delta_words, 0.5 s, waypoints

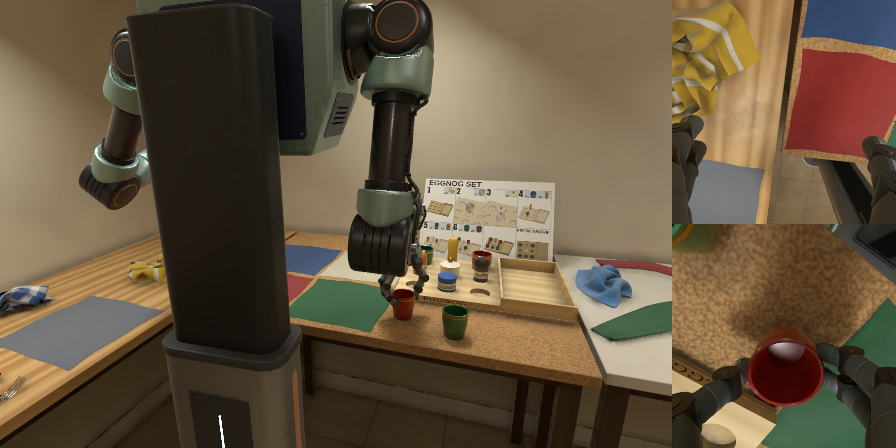R 161 453 899, 1 100 0, -96 1 -29, 49, tips 0 -33 145, 12 33 146, -12 33 146. L -377 266 1153, 1 100 0, 96 -1 -28, 126, tips 0 75 145, 12 -74 147, -12 -74 147. Base. Camera 510, -1 28 96, 100 2 0

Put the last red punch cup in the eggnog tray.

R right 3 up 34 away 6 close 15t500509498i500493499m500493499 L right 0 tipaway 0
